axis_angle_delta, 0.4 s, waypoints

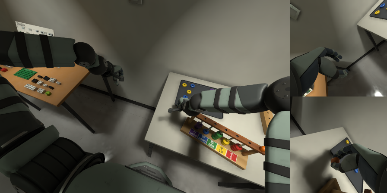R 520 -41 81, 0 0 -100, 98 18 0, 14, tips 13 26 104, 21 51 106, 5 54 105, -8 34 52. L 475 306 239, 1 0 -100, -99 -13 -1, 38, tips 13 -14 104, 20 -64 106, 5 -65 105, -8 -34 55. Base. Head 21 54. Camera 123 28 693, 54 20 -82, 35 -94 0

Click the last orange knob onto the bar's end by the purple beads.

right position: -2.1 -3.9 7.7; rotation: -0.04 -0.02 1.00 4.8; gripper: 0.0; thumb: 0.1 1.3 -0.3; index: -0.1 -0.7 -0.2; middle: 0.0 -0.7 -0.3; ring: 0.0 0.0 -0.3
left position: 0.0 0.0 0.0; rotation: 0.94 -0.33 0.04 0.1; gripper: 3.8; thumb: 0.0 0.0 0.0; middle: 0.0 0.0 0.0; ring: 0.0 0.1 -0.1
base: 0.0 0.0 0.0
head: -0.1 -0.1
